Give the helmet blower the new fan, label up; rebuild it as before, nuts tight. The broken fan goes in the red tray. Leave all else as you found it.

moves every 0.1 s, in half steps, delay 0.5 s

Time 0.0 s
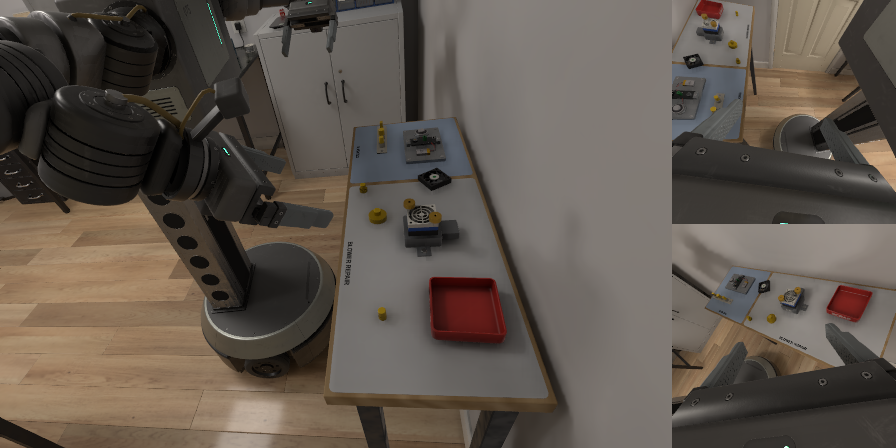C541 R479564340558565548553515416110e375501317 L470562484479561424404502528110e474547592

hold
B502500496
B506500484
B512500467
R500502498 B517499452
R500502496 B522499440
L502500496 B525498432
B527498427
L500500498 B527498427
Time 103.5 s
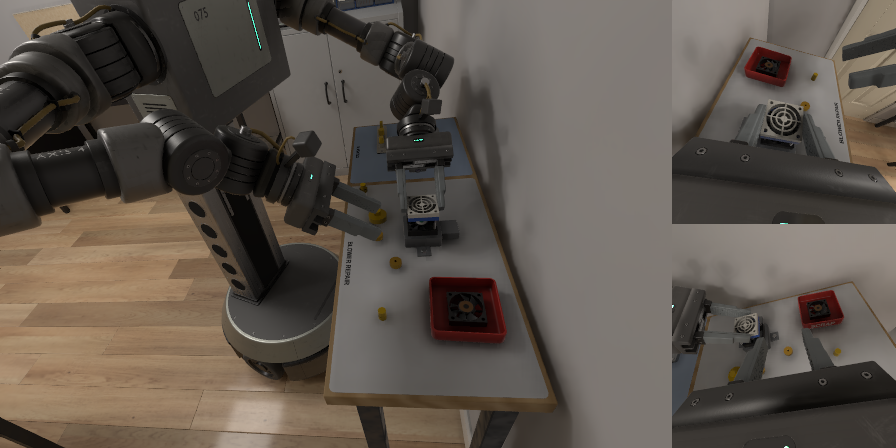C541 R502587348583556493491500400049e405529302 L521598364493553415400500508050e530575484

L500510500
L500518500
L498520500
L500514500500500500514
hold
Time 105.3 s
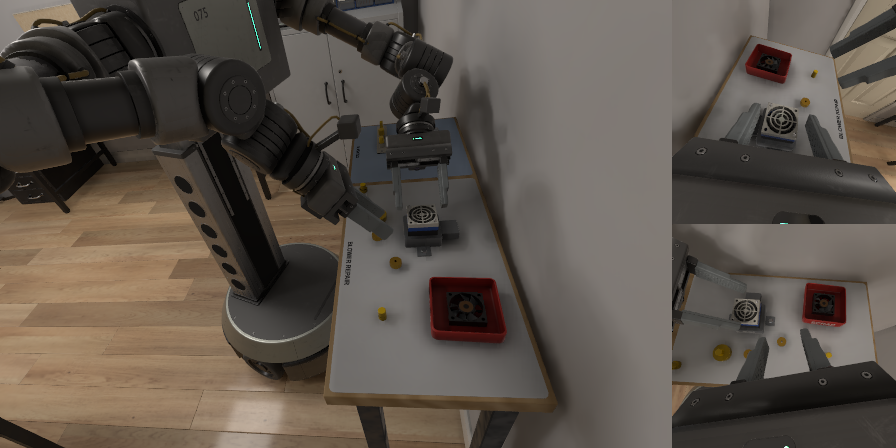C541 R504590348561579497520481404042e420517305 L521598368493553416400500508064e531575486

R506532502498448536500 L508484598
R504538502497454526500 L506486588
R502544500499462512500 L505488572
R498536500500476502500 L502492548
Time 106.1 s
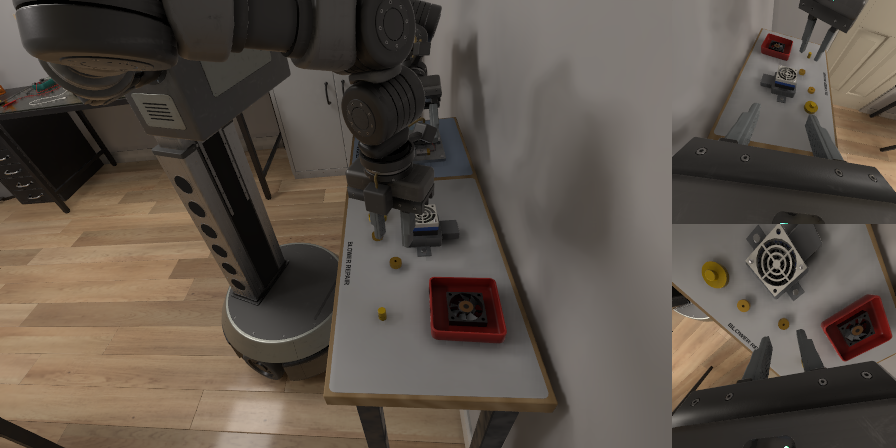C541 R507599349500600500587500451035e455504326 L524588405493553415400500508064e538571520

L500500502
hold
R500508500
R500522500
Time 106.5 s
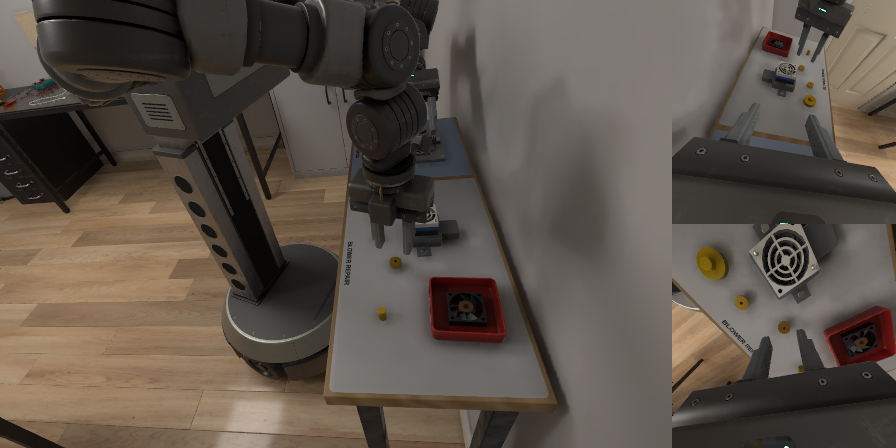C541 R507603349500600500591500458035e456506327 L524587409493553416400500508064e538569526

R500536500
R500540500
R498538500
R500532500
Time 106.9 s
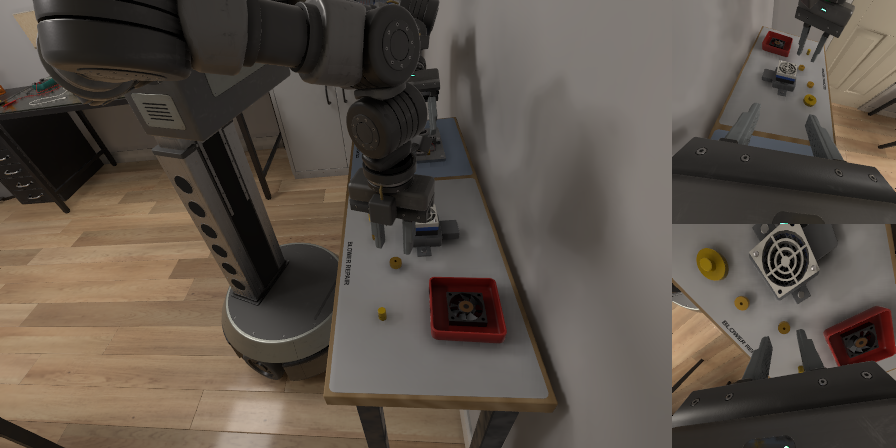C541 R507603349500600500591500458035e456507327 L525587409493553416400500509064e538569526

R500522502
R500510502
hold
hold
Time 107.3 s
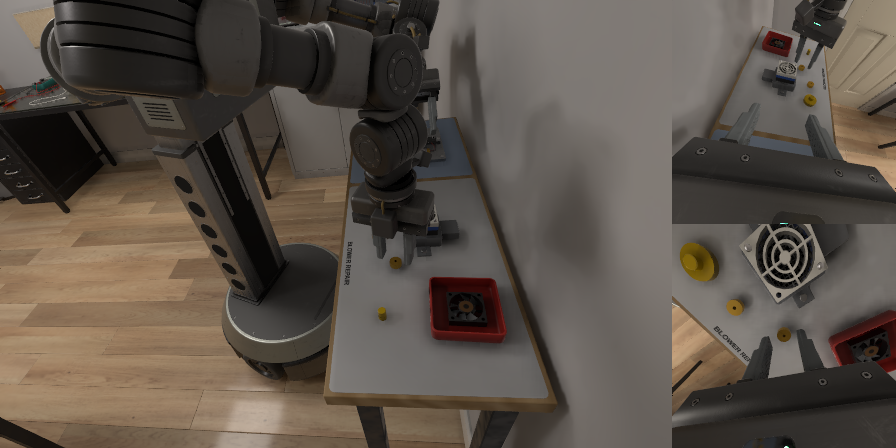C541 R507610349500600500590500457035e458511326 L525587409493553416400500509064e538569526

R500498500500500500465
hold
R500500500
hold
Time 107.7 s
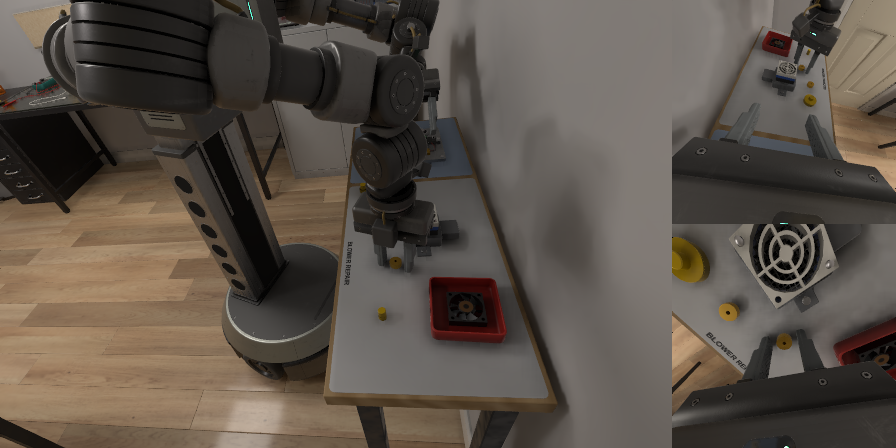C541 R507614349500600500591500458035e459514327 L525587409493553416400500509064e538569526

hold
hold
hold
hold
R500480500500490500500
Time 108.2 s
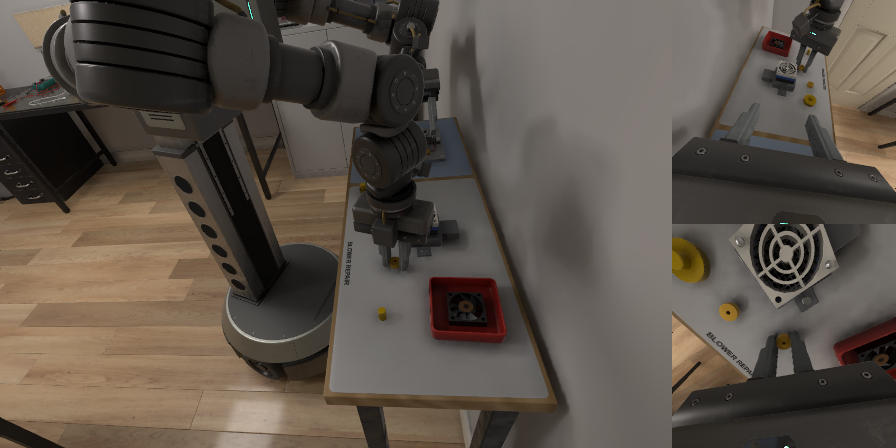C541 R507614349500600500591500458019e459514327 L525587409493553416400500509064e538569526

R500458500500478500500
R500434500500468500500e486442505
R500426504500460500500e488440511
R519430513500448500500e503446524
R537448524500438500500
R558474535500436502500
R566492543500436500500
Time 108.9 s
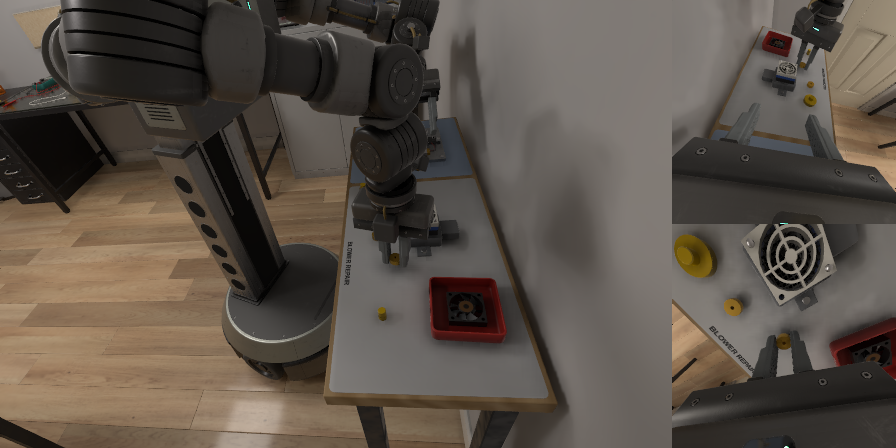C541 R507610349500600500593500464018e458511327 L525587409493553416400500509064e538569526

R562500539500442500500
R547504532500452500500
R531514521500468500500
R517524511500484498500
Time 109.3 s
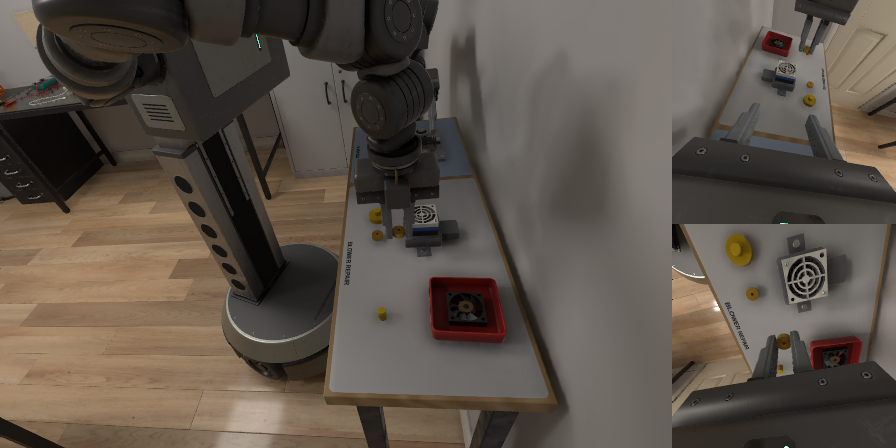C541 R510597351500600500600500499018e458500331 L524587409493553416400500509064e538570526

R506520504500494498500
R502508500
hold
hold
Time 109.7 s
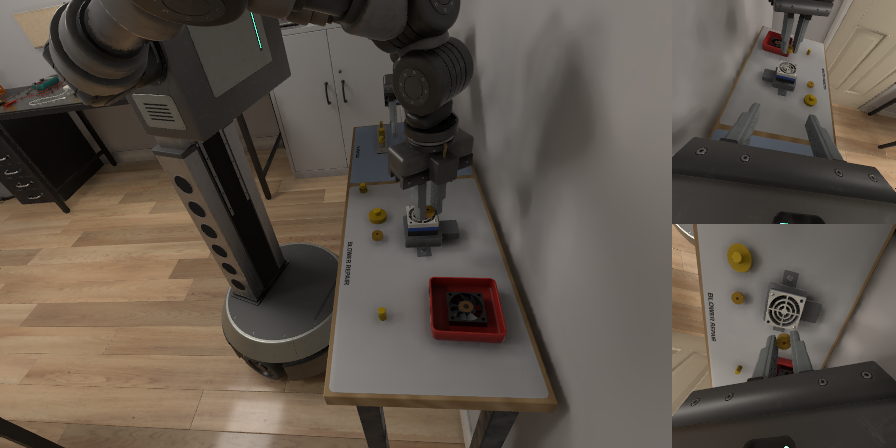C541 R523596359499600500592501539018e469500343 L525587409493553416400500509064e538570526

R500500500
R502502500
R502504500
R500506500
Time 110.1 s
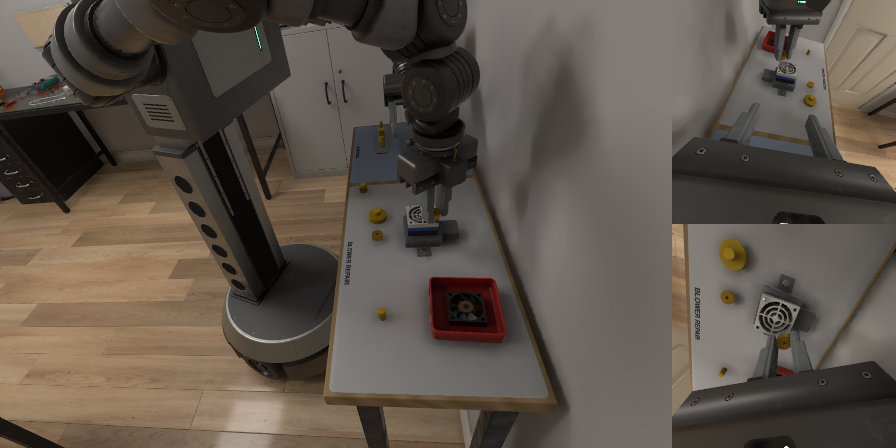C541 R525599361500600500589500546018e471502345 L525587409493553416400500509064e538570526

R498508500
R498506500500508500500
R500504500500546500500
R500502500500588500500
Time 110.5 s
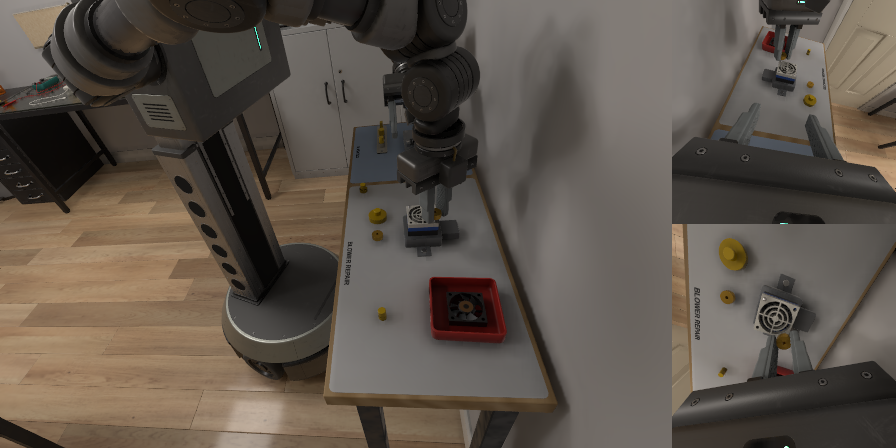C541 R525600361500600500589500546018e471502345 L525587409493553416400500509064e538570526

R498502500500612500500
R498502500500616500500
R498502500500618500500
R498502500500620500500
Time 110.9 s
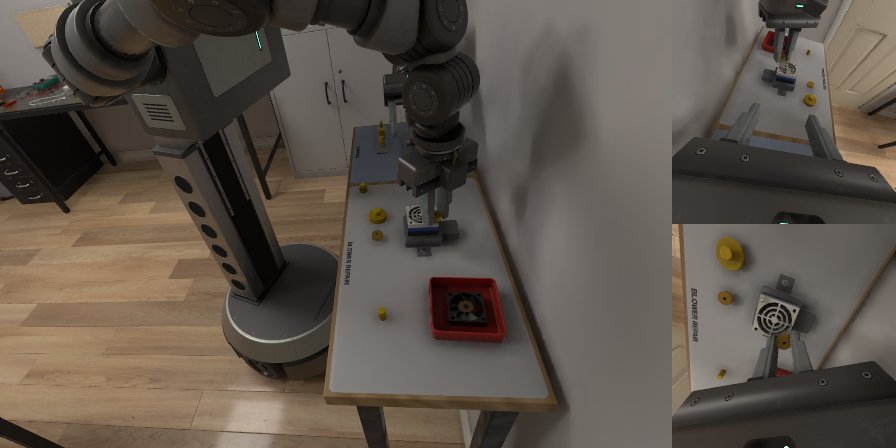C541 R525601361500600500590500545018e471503345 L525587409493553416400500509064e538570526

R498502500502618500500
R498502500502618500500e500508496
R498502500500618500500e500498500
R498502500500616500500e500494502
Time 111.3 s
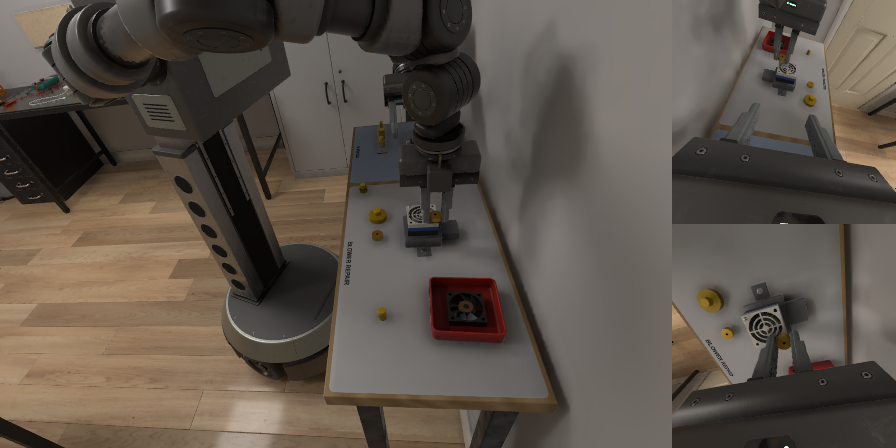C541 R525601361500600500597500476018e471507342 L525587409493553416400500509064e538570526

R498502500500616500500
R498502502500618500500e500506498
R498502502500618500500e500506498
R498502502500618500500e502496504
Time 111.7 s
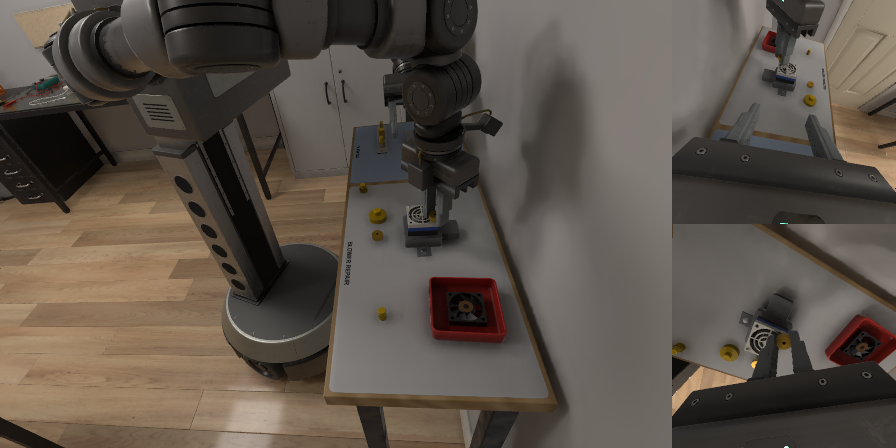C541 R526601361500600500546500411018e471512340 L525587409493553416400500509064e538570526

R498502502502618500500e500494502
R498502502502618500500
R498502502502616500500e500504498
R498502502502618500500e502500502
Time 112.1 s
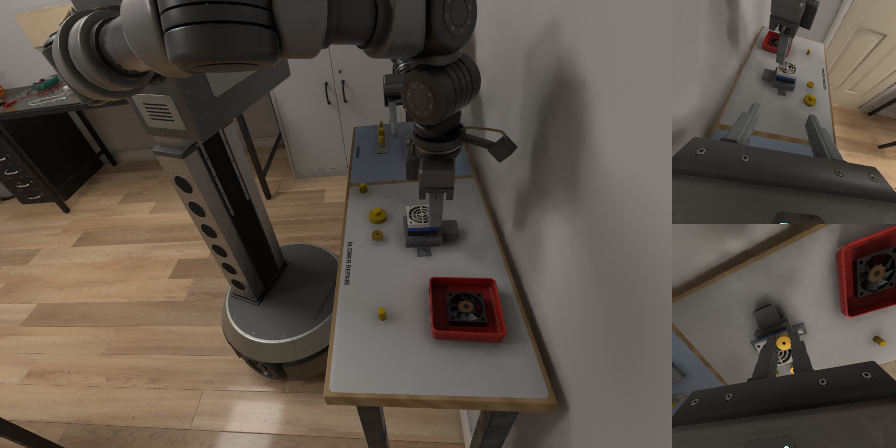C541 R526601361500600500466500406018e471512340 L525587409493553416400500509064e538570526

R498502502500618500500e502496504
R498502502500618500500
R500502502502618500500e500500500
R500502502502616500500
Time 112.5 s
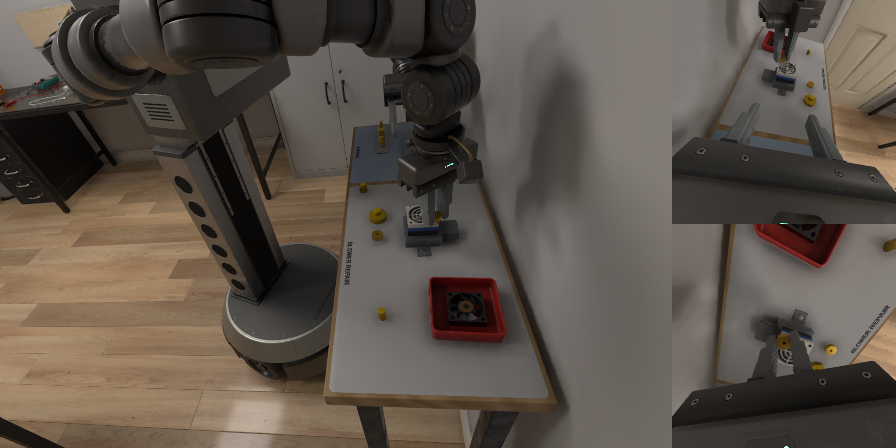C541 R525601361500600499407500462018e471511341 L525587409493553416400500509064e538570526

R500502502500616500500e500502500
R500502502500618500500e498500498
R500502502500616500500e500496502
R500502500500616500500
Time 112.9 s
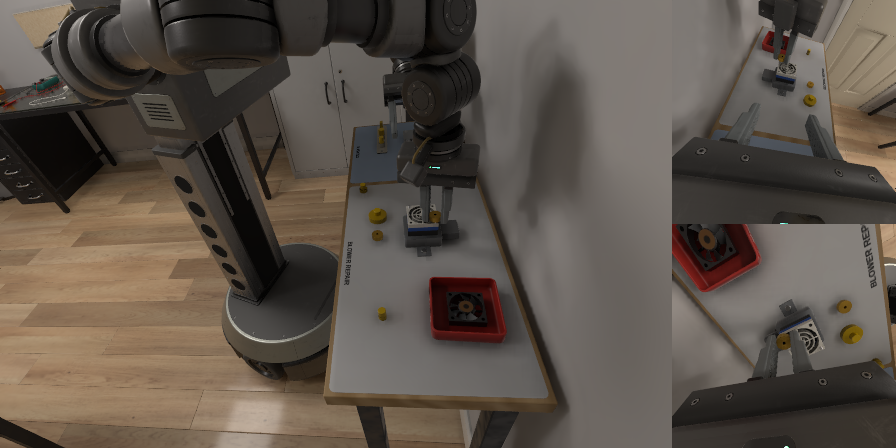C541 R525601361500600499410500544018e471512341 L525587409493553416400500509064e538570526

R500502500500616500500e500518494
R500502500500610500500e498506496
R500498500500572498500
R500496500500528498500
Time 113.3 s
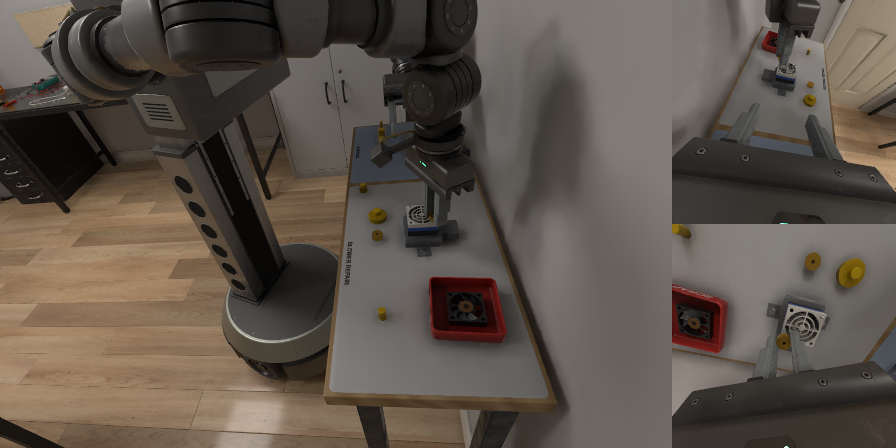C541 R525601361500600500473500596018e471512341 L525587409493553416400500509064e538570526

R500494500
hold
hold
R500494500500500500510
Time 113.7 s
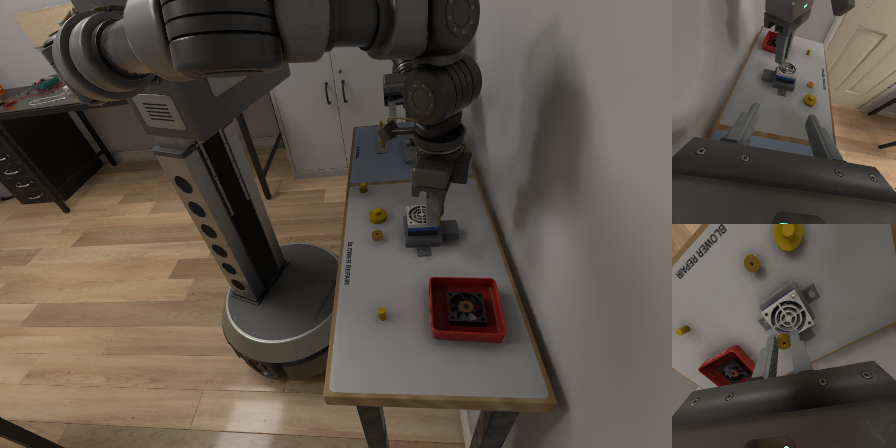C541 R525601361500600500551500586018e471513340 L525587409493553416400500509064e538570526

R500494500500500500507
hold
hold
R498502500500474500500e500492502 L500500500
R500502500500430500500
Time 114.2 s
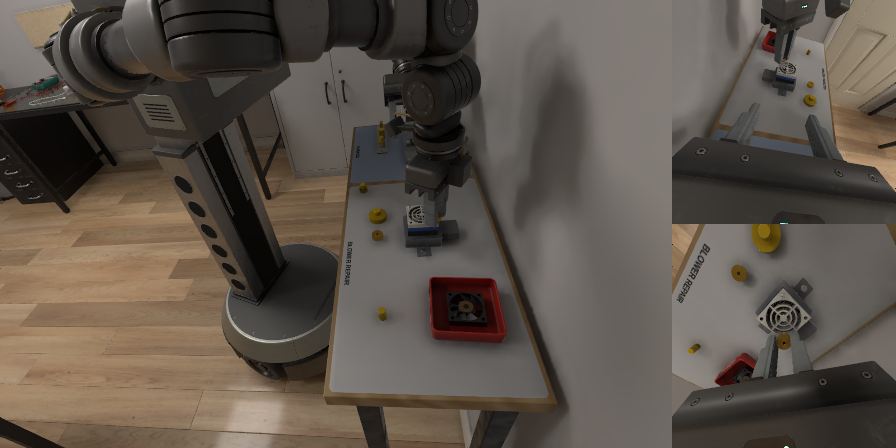C541 R525601361500600500562500579018e471513340 L525587409493553416400500509064e538570526

R500500500500398500500
R498500502500386500500e500474510
R498500500500382500500
R500500500500382500500
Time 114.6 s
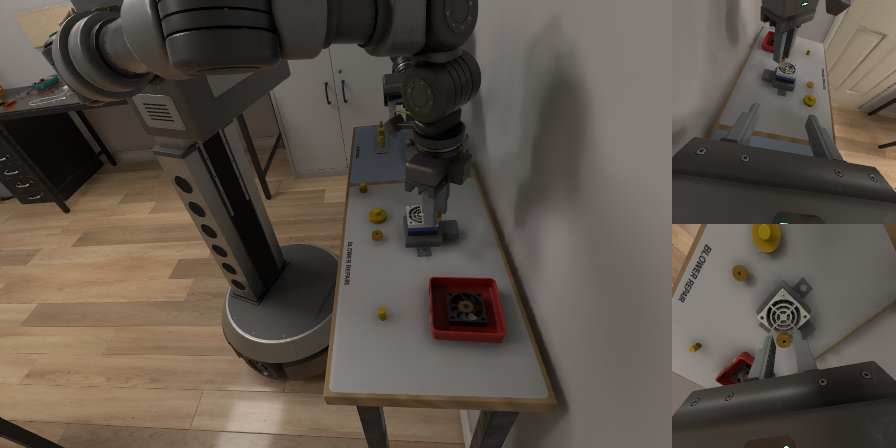C541 R525600361500600500561500580025e471513340 L525587409493553416400500509064e538570526

R500500500500382500500e503474516
R500500500500384500500e503482512
R498498500498384500500
R500500500498384500500e500500500
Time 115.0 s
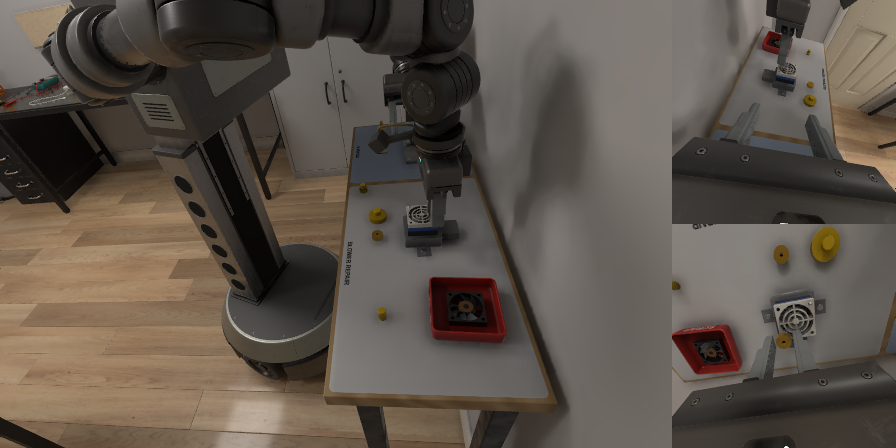C541 R525600361500600500494500600025e471509341 L525587409493553416400500509064e538569526

R500500500500384500500
R500502500500382500500e500504498
R500500500500384500500e500504498
R498500500500384500500e500506496
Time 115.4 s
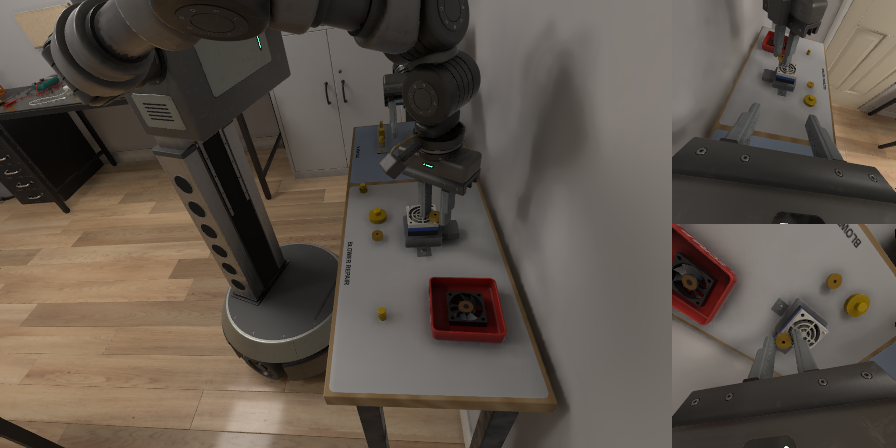C541 R525601361500600500421500561025e471504344 L525587409493553416400500509064e538570526

R500500500500382500500e500504498
R500500500500384500500e500504498
R500500500500382500500
R500500498500384500500e498498498
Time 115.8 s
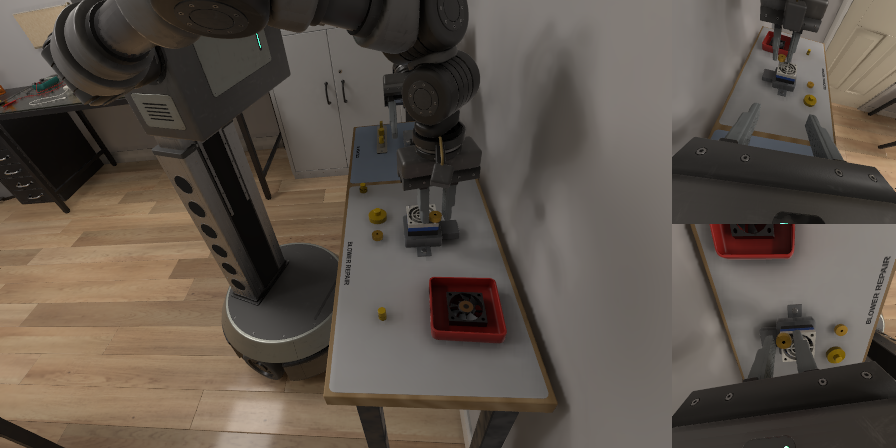C541 R525601361500600500401500483025e471503344 L525587409493553416400500509064e538569526

R498500500500382500500e498500498
R498500500500384500500e498500498
R500500500500384500500e500502500
R500500500500382500500
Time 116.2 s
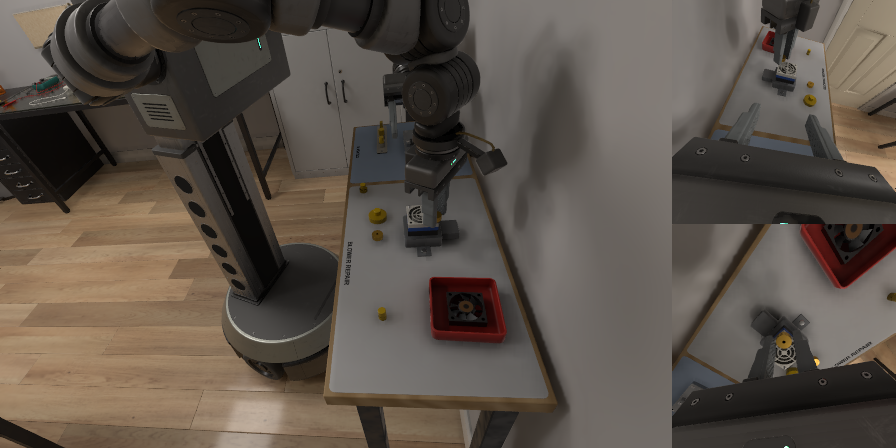C541 R525601361500600500446500416025e471504344 L525587409493553416400500509064e538570526

R500500500500382500500e500504498
R500500500500382500500
R500500500500384500500e500502498
R500500500500384500500e498502496
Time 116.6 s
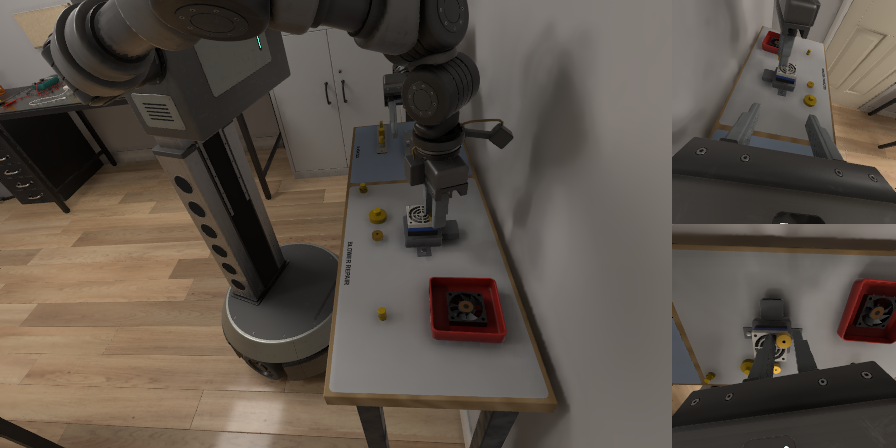C541 R525601361500600500527500404025e471504344 L525587409493553416400500509064e538570526

R498500502500384500500
R498502500500384500500
R500498500500408500500
R500500500500454500500
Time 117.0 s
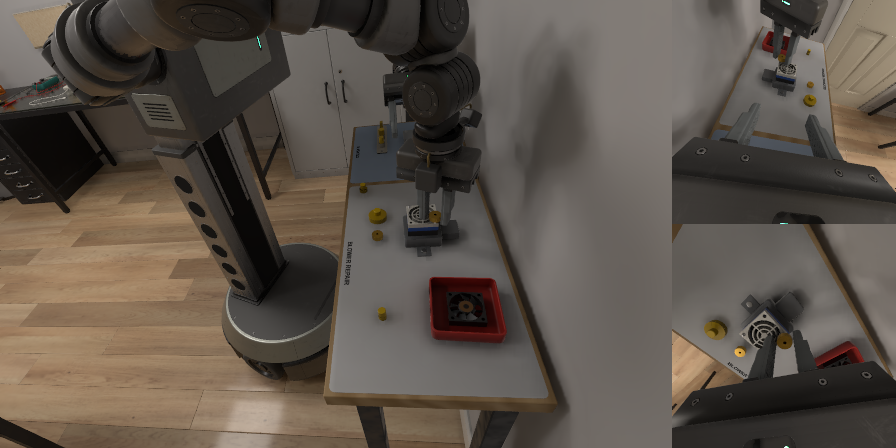C541 R525601361500600500590500456025e471504344 L525587409493553416400500509064e538569526

R500500500500488500500
hold
R500500500500500500475
hold
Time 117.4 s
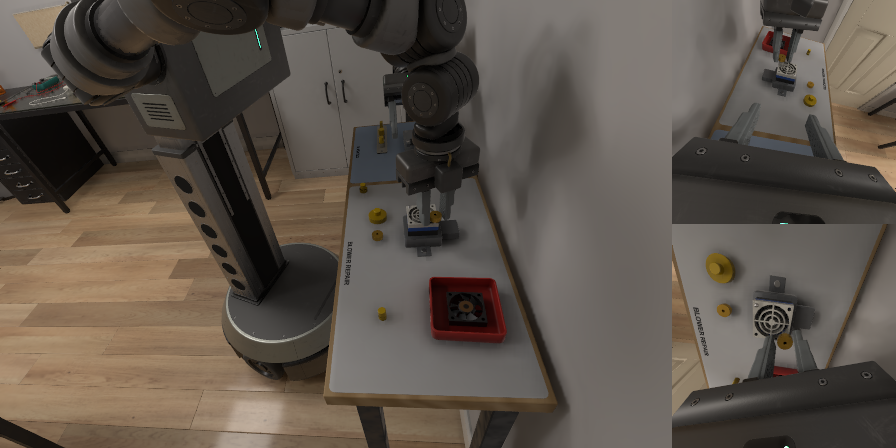C541 R525601361500600500593500536025e472502345 L525587409493553416400500509064e538569526

hold
hold
hold
hold
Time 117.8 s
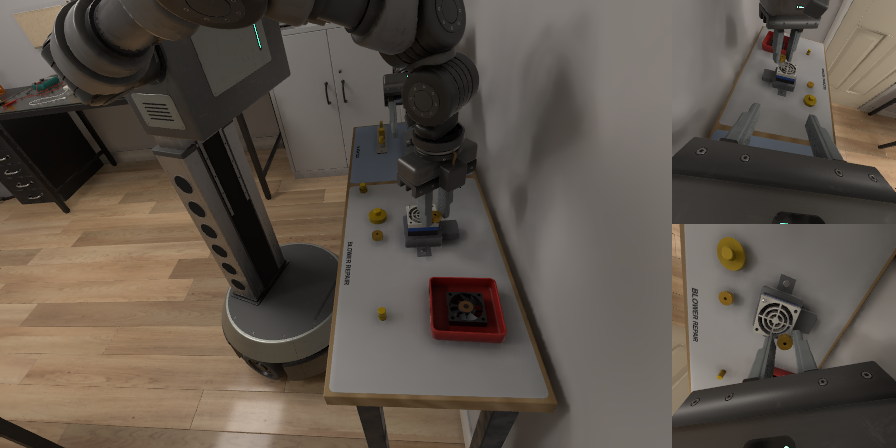C541 R525601361500600500589500546025e472501346 L525587409493553416400500509064e538569526

R498498500500546500500
R498498500500594500500
R498498500500616500500
R498498500500618500500
R498498500500618500500
R496498500500618500500
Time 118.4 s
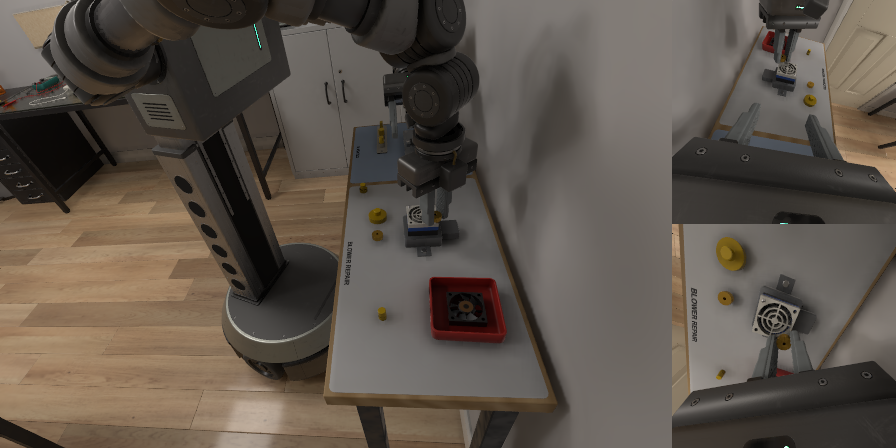C541 R525601361500600500589500547019e472501346 L525587409493553416400500509064e538569526

R496500500502616500500
R496500500500616500500
R496500500500616500500e498510494
R496498500500616500500e498500498
